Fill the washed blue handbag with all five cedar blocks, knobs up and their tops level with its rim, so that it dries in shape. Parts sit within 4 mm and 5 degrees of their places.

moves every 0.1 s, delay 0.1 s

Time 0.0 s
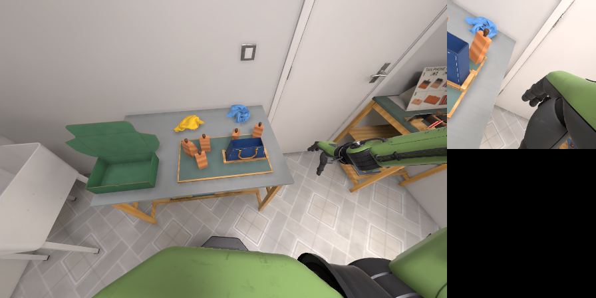C554 R599637335500600500507500600096t515488623i521606624m504606625r487607622e614526276 E504554

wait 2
Ri501500500r500489501
Ri502500500m501500500r500458494
Ri502500500m502500500r502437467
Rm502500500r503450448
Rr502478458
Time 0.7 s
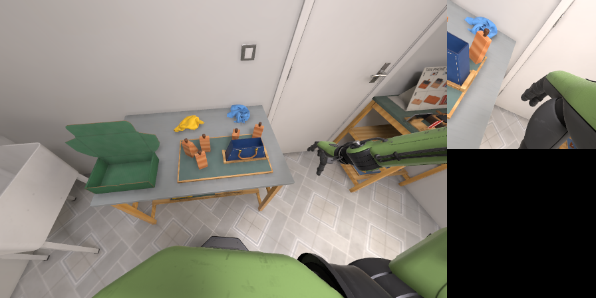C554 R599637335500600500507500600096t515488623i523605624m506606625r489543590e614526276 E504554

Rr501496479
Rr500499493
Rt500501500i500498501m500499500r500500495
R507500497499495502500t500509501i500488501m500491500
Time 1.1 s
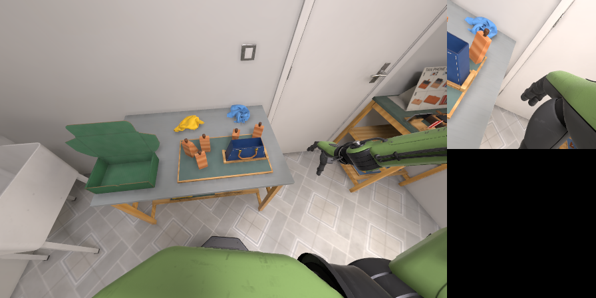C554 R599637335500600500507500600096t515488623i523605624m506606625r490539569e614526276 E504554

R519502491498486504500t500511501i500486501m500488500r500501498
R529503486499480506500t500514501i501489500m500488500
R533503483501477506500t500512500i501490500m500488500
R535502482502476504500t500513500i500489500m500488500
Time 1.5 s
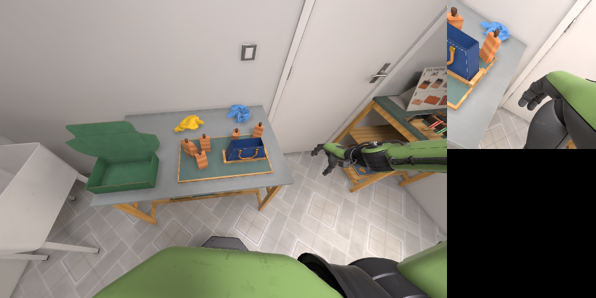C554 R607637331494600498486501599076t515501624i524591626m506593625r490540566e623534261 E504554

R536502481503475501500t500513500i500489500m500488500
R538502479503477499500t500512500i500489500m500488500
R542502477503479497500t500501500i500499500m500495500
R545502476502483495500t500509499i499494499m500495499r500500499
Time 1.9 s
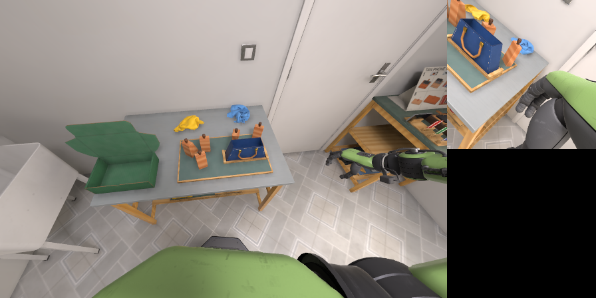C554 R624638322493600500454497589046t515516624i524577626m506578625r490540566e627541252 E504554

R545503476500486494500t500502500i500496500m500496500r501500500
R532502481499491495500t500503500m500495500r500500501
R514500492t500505500i500497500m500497500r499500500
R502500499t501520496i499491498m500491498r500500497
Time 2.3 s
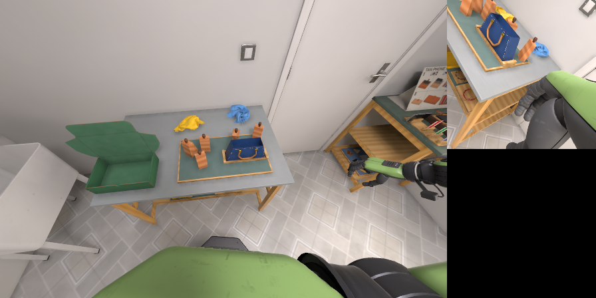C554 R639639314500600501439499579039t515519624i524573626m506573625r490540566e627543252 E504554

Rt500504499i500497499m500498499r500500499
Rt500495501i500503501m500502501r500500501
Ri501505501r500500502
hold
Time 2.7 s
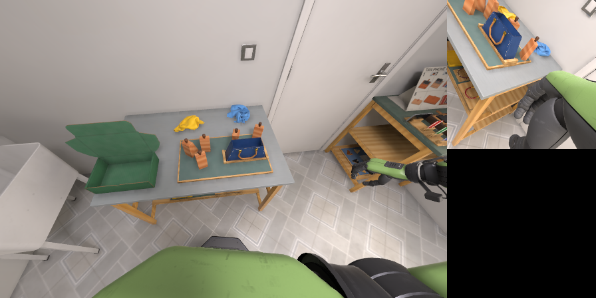C554 R639639314500600500439500579032t515525624i523571625m506571625r490540566e627543252 E504554

B500500505
B500500512
B500500521
R499499501 B500500529
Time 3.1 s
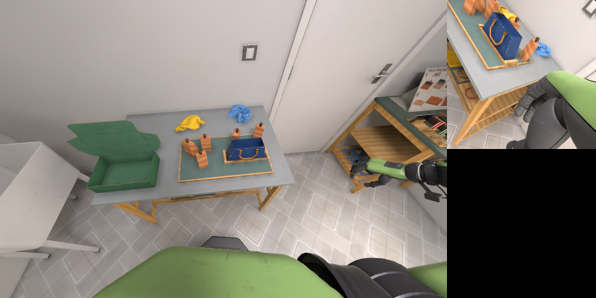C554 R639639314500600500439500579036t515521625i524572625m506572626r490540566e626543253 E504554

B500500537
R499499501 B500500545
B500500552
R498500501 B500500558
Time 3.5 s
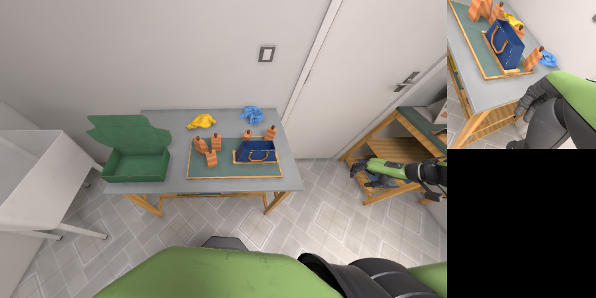C554 R639639314500600500439500579036t515521625i524572625m506572626r490540566e626543255 E504554

B500500564
B500500569
B500500574
B500500578
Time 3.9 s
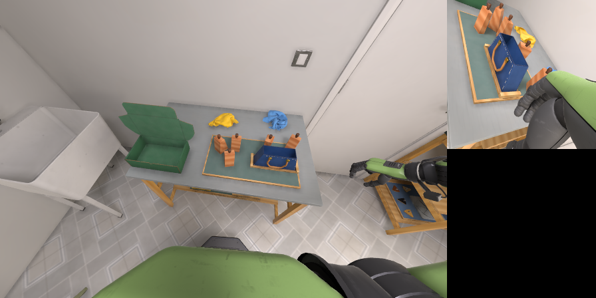C554 R639639314500600500439500579036t515521625i524572625m506572626r490540566e626543256 E504554

R499499500 B500500582
B500500584
B500500586
B500500586
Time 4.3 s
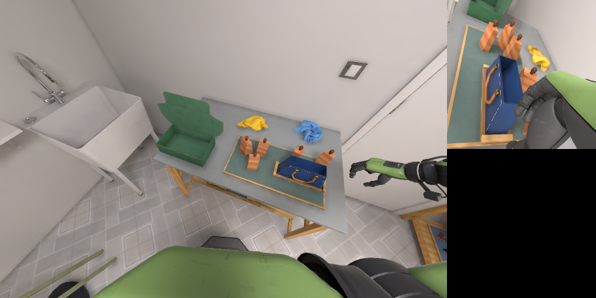C554 R639639314500600500439500579036t515521625i524572625m506572626r490540566e627543252 E504554

B500500587
B500500586
B500500585
B500500582
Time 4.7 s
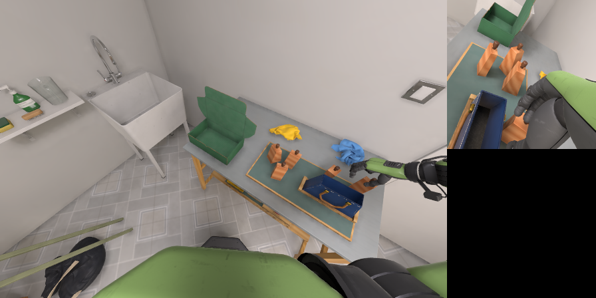C554 R639639314500600500439500579036t515521625i524572625m506572626r490540566e626543256 E504554

B500500579
B500500575
B500500570
B500500565
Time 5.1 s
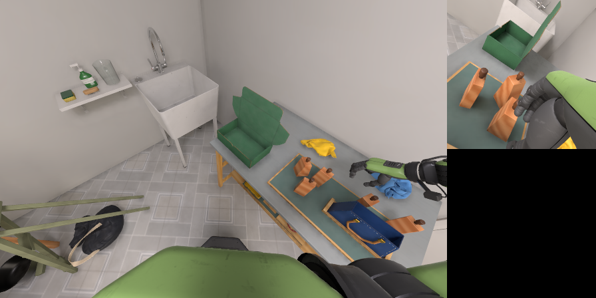C554 R639639314500600500439500579036t515521625i524572625m506572626r490540566e626543255 E504554

B500500559
R500500499 B500500553
B500500545
B500500538
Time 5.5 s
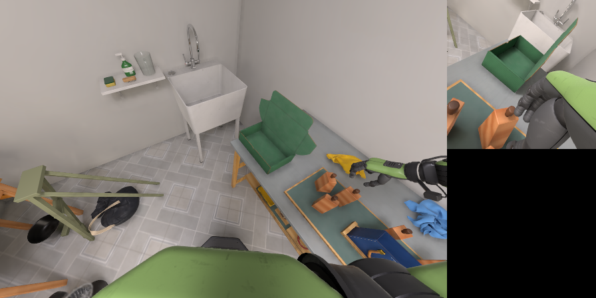C554 R639639314500600500439500579036t515521625i524572625m506572626r490540566e626543254 E504554

B500500530
R501500499 B500500522
B500500514
R501500499
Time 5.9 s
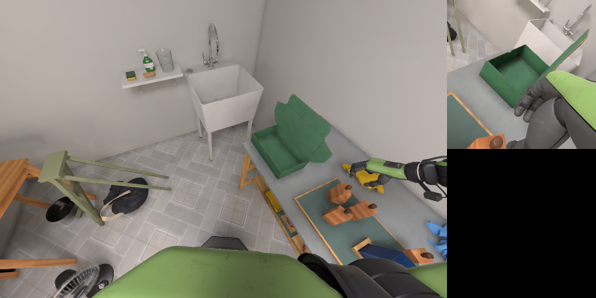C554 R639639314500600500439500579036t515521625i524572625m506572626r490540566e627543252 E504554

hold
hold
hold
hold
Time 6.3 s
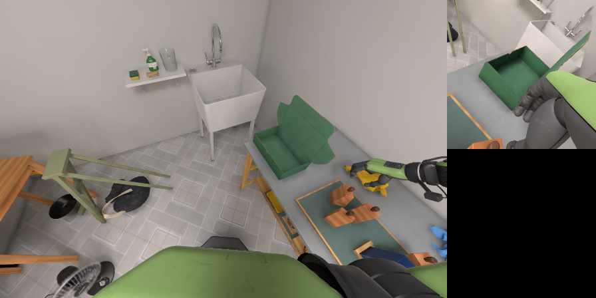C554 R639639314500600500439500579036t515521625i524572625m506572626r490540566e627543252 E504554

hold
E492499
E470497
E437494
E403490
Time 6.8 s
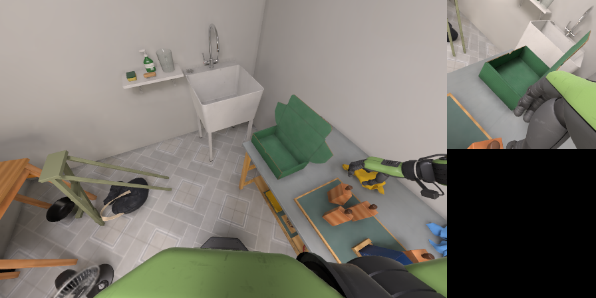C554 R634639322500600500435500576036t515521625i524572625m506572626r490540566e625543259 E500554

E377487
E364486
E367487
E386489
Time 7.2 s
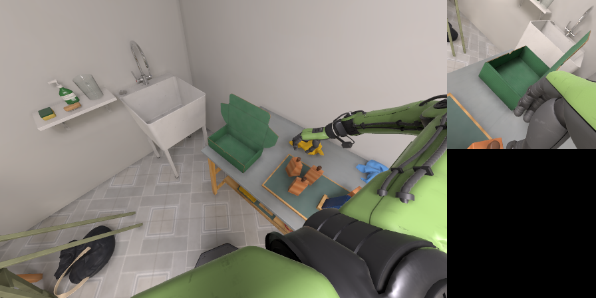C551 R575640374500600500406500535036t515521625i524572625m506572626r490540566e598544315 E472551

E418492
hold
hold
hold
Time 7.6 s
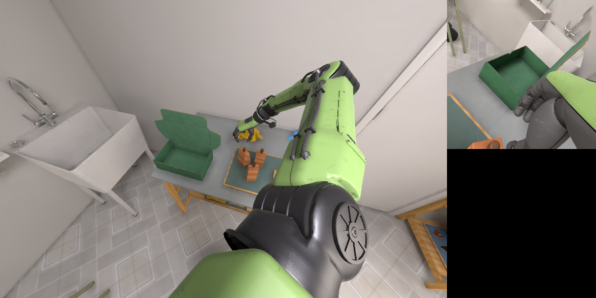C549 R523641390500600500400500501036t515521625i524572625m506572626r490540566e564545342 E452549

hold
hold
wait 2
R507505497
R512510495
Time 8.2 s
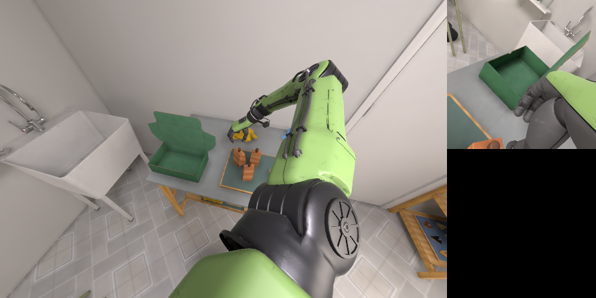C549 R521641390500600500400500500036t515521625i524572625m506572626r490540566e563545343 E451549

R510508496
hold
hold
hold
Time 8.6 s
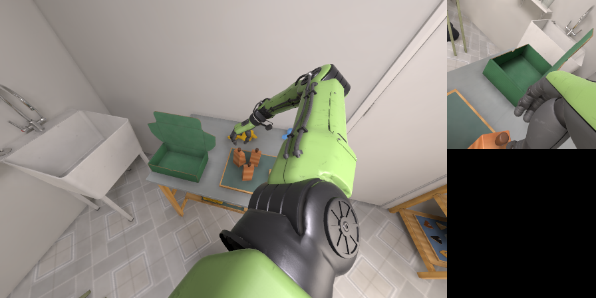C549 R524644389500600500400500500036t515521625i524572625m506572626r490540566e564547342 E451549

R500500499
hold
R501505500e499505500
R500513500e499513501
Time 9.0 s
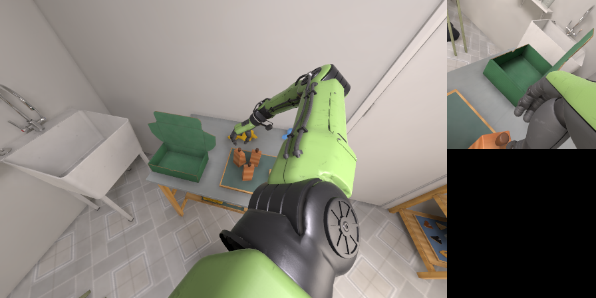C549 R525644389500600500400500500036t515521625i524572625m506572626r490540566e564547342 E451549

R499521500e499520500
R499525500e499523500
R500524501e499523500
R500518501499500500500e499520501
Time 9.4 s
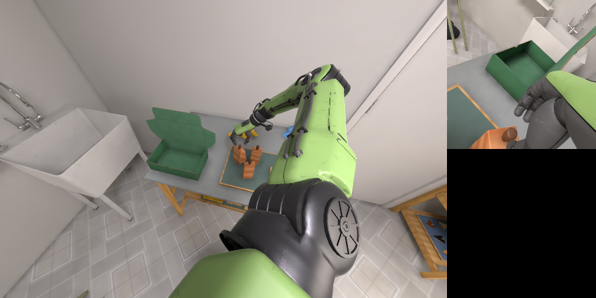C549 R525644389500600500400500500036t515521625i524572625m506572626r490540566e564548342 E451549

R499509500
hold
hold
hold
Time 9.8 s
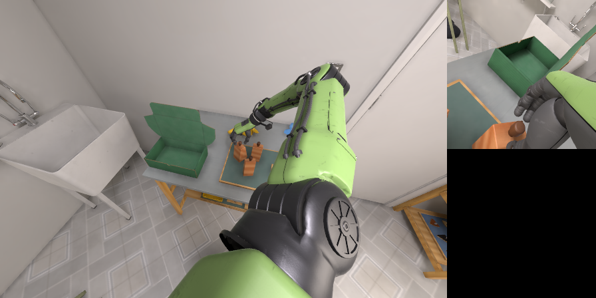C549 R524644389500600500400500500036t515521625i524572625m506572626r490540566e564547342 E451549

hold
Rt500504500i500498500m500497500
Rt500507500i500495500m500494500
R500500500
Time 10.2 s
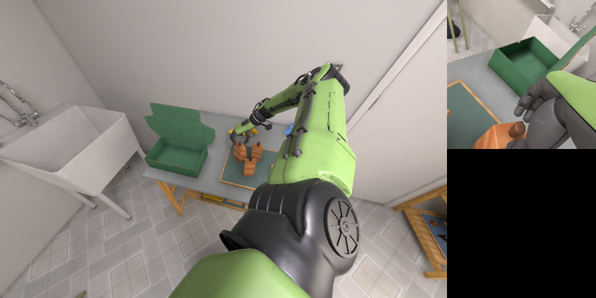C549 R524644389500600500400500500033t515523625i524571625m506571626r490540566e564547342 E451549

Rt500506500i500495500m500494500
Rt500505500i500495500m500494500
Rt500505500i500495500m500494500
Rt500505500i500495500m500494500
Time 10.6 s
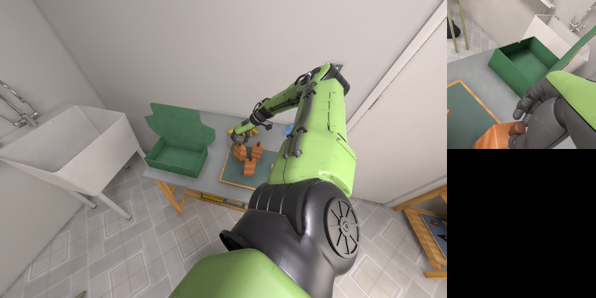C549 R525644389500600500400500500018t515531625i524564625m506563626r490540566e564547342 E451549

Rt500505500i500495500m500494500
Rt500501500i500495500m500499500
Ri500494500m500500499
Rt500507498i499498499m500496498r500500499
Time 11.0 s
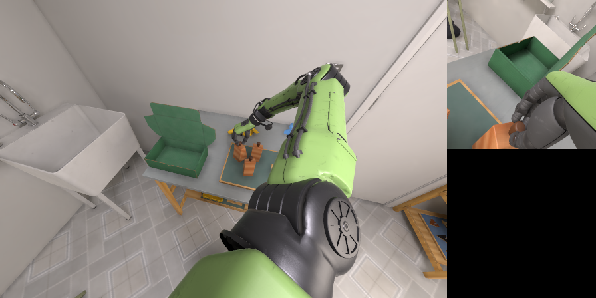C549 R525644389500600500400500500012t515533625i524559626m506560626r490540566e564547342 E451549

Rt501513496i498497498m500493497r500500497
Rt501514496i498497498
Rm500493497r500500497
Ri499495498r500500497
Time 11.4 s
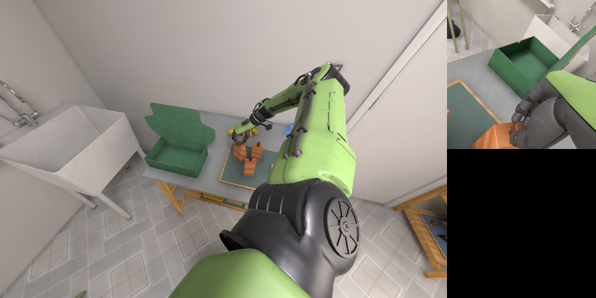C549 R525644389500600500400500500010t515535625i523559625m506559626r490540563e564547342 E451549

hold
Rr500500497
hold
Rr500501497
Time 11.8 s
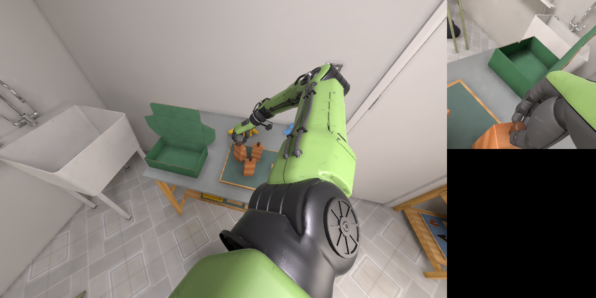C549 R525644389500600500400500500010t515535625i523559625m506559626r490540560e564547342 E451549

hold
R500497500
R500492500r500501498e500492500
R500485500e500485500
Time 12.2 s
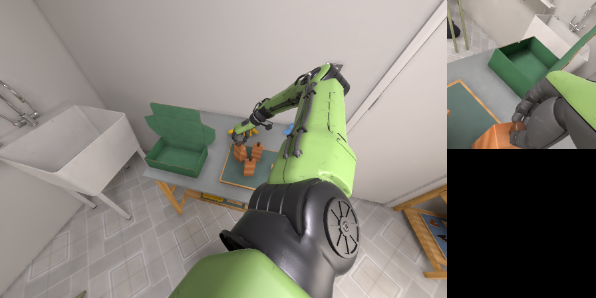C549 R525644389500600499400500500010t515534625i523559625m506559626r490541558e564546342 E451549

R500478500e500480500
R499472499r500501499e499477500
R499470499t501514495i499494498m499492497e499476500
R500472499t501515495e499476500
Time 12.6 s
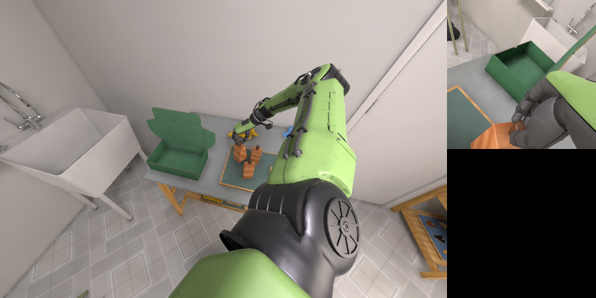C549 R524642389499600499400499500010t515535625i523559625m506559626r490543556e564546342 E451549

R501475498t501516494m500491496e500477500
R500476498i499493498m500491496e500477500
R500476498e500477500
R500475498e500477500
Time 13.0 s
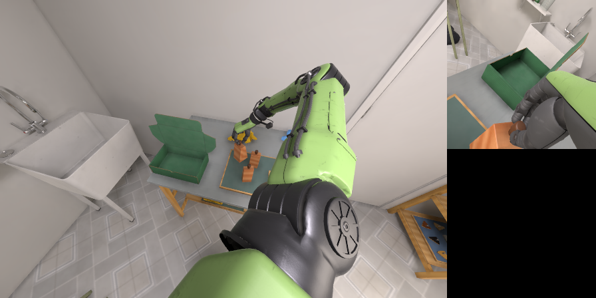C549 R524642389499600499400499500009t516535624i524559625m506559626r490543555e564545342 E451549

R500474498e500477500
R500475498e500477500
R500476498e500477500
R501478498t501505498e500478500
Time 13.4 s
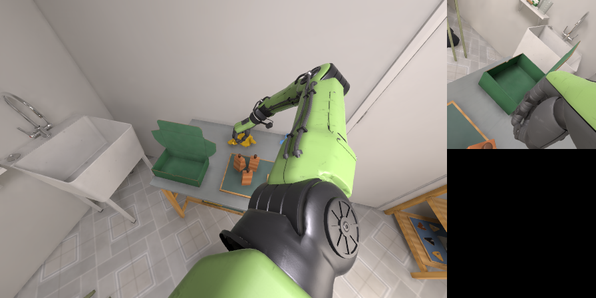C549 R524642389499600499400499500000t516545621i523555624m506552623r490543555e564545342 E451549

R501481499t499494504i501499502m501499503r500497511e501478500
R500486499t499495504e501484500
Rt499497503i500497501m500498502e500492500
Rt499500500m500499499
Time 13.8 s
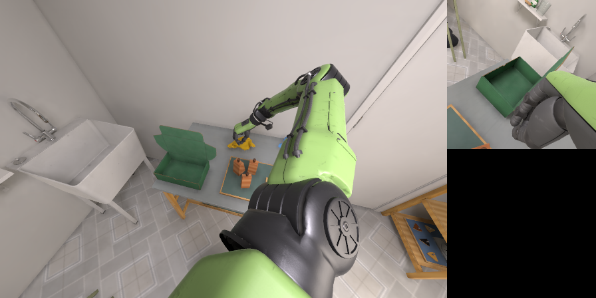C549 R525644389500600499400500500000t515541624i524554626m507552626r490540565e564547342 E451549

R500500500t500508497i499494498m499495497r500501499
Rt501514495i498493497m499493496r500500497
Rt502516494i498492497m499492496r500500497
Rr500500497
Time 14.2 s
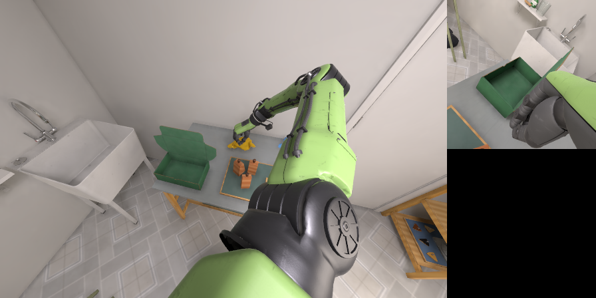C549 R525644389500600499400500500000t515543624i523551625m506550625r490540564e564547342 E451549

Rr500500497
R500498500500498500500t501512495i498494497m500494497
R502495498501490500500t500503497i500502499m500503499r500500501
R504493496501484500500t500487500i502514501m501515501r500500503
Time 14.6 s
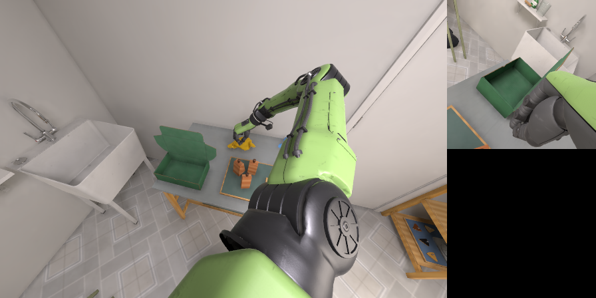C549 R525643389500600499400500497000t515544623i523551625m506549625r490540561e563546343 E451549

R503494497500488500500t499477501i501519501m500523502r500500505
Ri500518501m500519502
Rt500487501m500510500
Rt501496500i499504499
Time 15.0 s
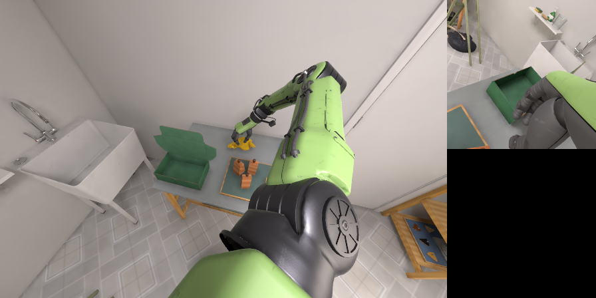C549 R526641388500600500401500484033t514523624i524571626m506571626r490540566e562546343 E451549

hold
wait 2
R499500500
hold
hold
